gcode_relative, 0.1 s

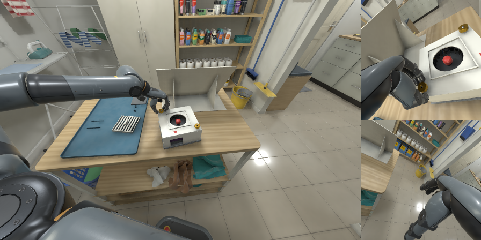R 381 -418 372, 1 0 -100, 100 0 1, 96, tips 17 -13 122, 29 106 123, 6 107 125, -18 107 121. L 559 235 110, -1 0 -100, -77 64 1, 26, tips 15 -25 123, 25 -67 124, 6 -67 123, -14 -43 57. Base. Head 15 45. Camera 129 20 511, 68 18 -71, 25 -97 0

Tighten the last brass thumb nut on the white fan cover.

T2 G91 G1 X0.5 Y-0.7 Z-0.4 A-0.1 B-0.1 C8.8 S27.4
T2 M100 (ring) 0.0 1.2 1.3
